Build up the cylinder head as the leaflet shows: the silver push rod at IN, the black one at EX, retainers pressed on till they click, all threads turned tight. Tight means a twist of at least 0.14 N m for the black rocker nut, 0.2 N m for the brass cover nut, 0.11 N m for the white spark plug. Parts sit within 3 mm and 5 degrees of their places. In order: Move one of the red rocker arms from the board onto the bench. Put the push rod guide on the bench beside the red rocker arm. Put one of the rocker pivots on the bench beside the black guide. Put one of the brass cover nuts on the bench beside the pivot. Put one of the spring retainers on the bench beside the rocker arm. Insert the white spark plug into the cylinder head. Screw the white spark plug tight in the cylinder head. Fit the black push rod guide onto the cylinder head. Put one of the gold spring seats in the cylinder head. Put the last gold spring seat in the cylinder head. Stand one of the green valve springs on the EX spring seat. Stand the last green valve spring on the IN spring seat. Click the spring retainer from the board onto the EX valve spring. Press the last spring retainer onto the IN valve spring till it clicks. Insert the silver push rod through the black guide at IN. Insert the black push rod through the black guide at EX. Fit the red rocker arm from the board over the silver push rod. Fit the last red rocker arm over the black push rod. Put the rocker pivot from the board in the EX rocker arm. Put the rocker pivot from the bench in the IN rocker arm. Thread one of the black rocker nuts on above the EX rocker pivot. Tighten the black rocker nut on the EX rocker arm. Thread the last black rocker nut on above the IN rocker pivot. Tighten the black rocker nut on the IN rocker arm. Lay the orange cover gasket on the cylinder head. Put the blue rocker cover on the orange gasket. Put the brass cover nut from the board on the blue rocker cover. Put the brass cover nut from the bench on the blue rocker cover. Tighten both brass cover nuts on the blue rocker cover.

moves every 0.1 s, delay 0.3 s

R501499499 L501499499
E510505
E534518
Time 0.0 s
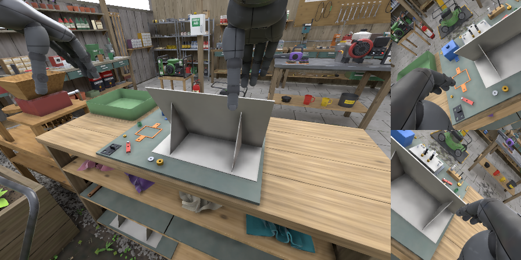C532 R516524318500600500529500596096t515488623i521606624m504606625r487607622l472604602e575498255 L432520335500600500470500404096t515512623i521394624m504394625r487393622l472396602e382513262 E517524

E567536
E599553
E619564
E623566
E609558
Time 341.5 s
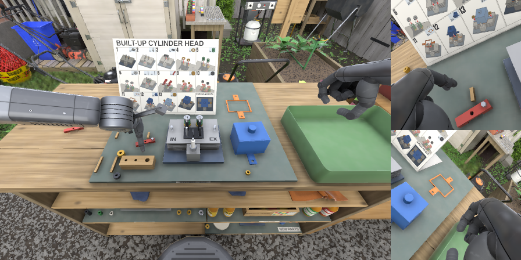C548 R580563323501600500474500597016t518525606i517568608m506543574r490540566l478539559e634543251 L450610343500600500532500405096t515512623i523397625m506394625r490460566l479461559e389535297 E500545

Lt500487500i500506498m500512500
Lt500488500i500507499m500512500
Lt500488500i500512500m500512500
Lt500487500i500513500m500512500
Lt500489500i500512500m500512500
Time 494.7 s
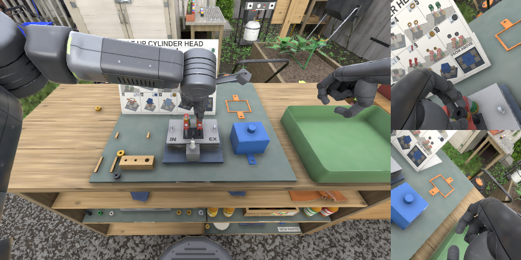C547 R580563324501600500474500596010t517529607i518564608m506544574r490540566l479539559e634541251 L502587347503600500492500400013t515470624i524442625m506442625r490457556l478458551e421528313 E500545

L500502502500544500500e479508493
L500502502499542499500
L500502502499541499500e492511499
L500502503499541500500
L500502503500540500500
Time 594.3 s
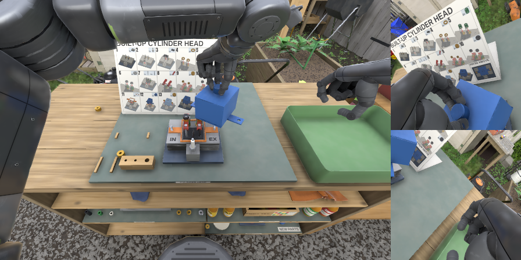C547 R580563324500600500474500596019t516523606i517571607m507543574r490540566l478539559e634544252 L509560346500600500556500417017t515471624i525438626m506439625r490458556l478459551e446514309 E500545

L485509504499486500500
L494510503
L499507503
L500504502500500500500
hold
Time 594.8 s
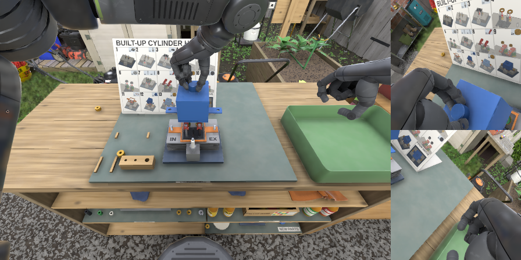C548 R580563324500600500474500596019t516523606i517571607m507543574r490540566l478539559e634543252 L497561347500600500583500444017t515471624i525438626m506439625r490458556l478459551e446509306 E500545

hold
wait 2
Li496516494r500499499l500499500
L502500503
hold
L502500502
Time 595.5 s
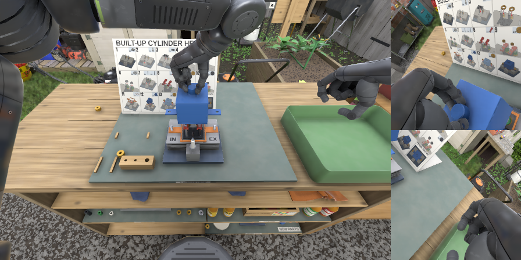C548 R580563323500600500474500596019t516523606i517571607m507543574r490540566l478539559e634543252 L496563347500600500583500444017t515471624i525438626m506439625r490458556l478459551e446510306 E500545

hold
hold
L499502502500500500500
L499505502501501500500
L499511502
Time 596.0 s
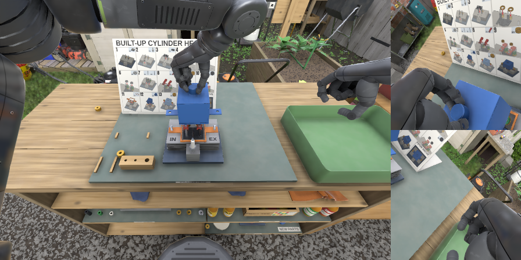C548 R580563323500600500474500596019t516523606i517571607m507543574r490540566l478539559e634543252 L497562347500600500583500444017t515471624i523438626m506439625r490457556l478458551e446510306 E500545

L499516501
L499519502500500500500
L500520502
L500519502
L500517502
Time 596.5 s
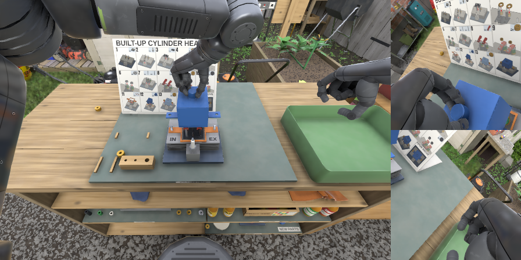C548 R580563324500600500474500596019t516523606i517571607m507543574r490540566l478539559e634543252 L496568346500600501583501444017t515471624i523438626m506439625r490457556l478458551e445512308 E500545

L500512502e500491495
L501507502
hold
hold
L500500502500500500500
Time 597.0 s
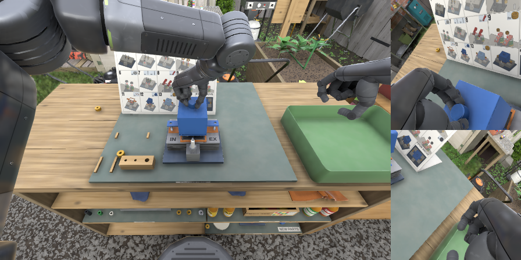C548 R580563324500600500474500596019t516523606i517571607m507543574r490540566l478539559e634543252 L496576347499600502583501444017t515471624i523438626m506439625r490457556l478458551e446515309 E500545

hold
hold
L500501502
hold
L500502502
L500503502
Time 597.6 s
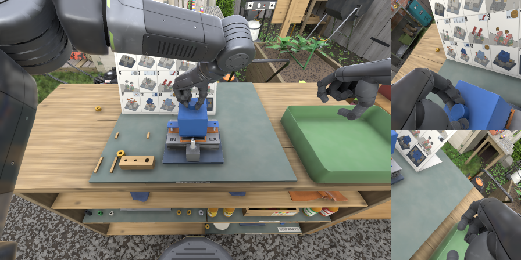C548 R580563324500600500474500596019t516523606i517571607m507543574r490540566l478539559e634544252 L496577347499600502583502444017t515471624i523438626m506439625r490457556l478458551e446515309 E500545

L500504502
L500505502
L500507502t502473490i498516494
L500508502
L500509502
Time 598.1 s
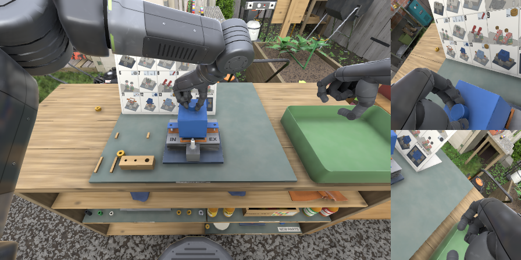C548 R580563324500600500474500596019t516523606i517571607m507543574r490540566l478539559e634544252 L496578347499600502583502444017t515471624i523438626m506439625r490457556l478458551e446515310 E500545

L501509502
L501507502
L500504502
hold
hold
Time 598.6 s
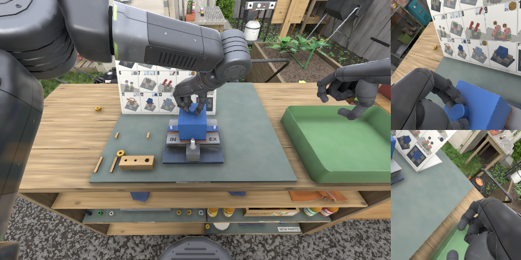C548 R580563324500600500474500596019t516523606i517571607m507543574r490540566l478539559e634544252 L496582347499600502583502444017t515471624i523438626m506439625r490457556l478458551e446517311 E500545

hold
Rt501499501i500501502m500500501
Rt501495509i500508511m499501512
Rt501483516i501521517m498512533
Rt500472515i505529513m499542546
Rt500472507m501555536
Rt498482501i506509501m502545517
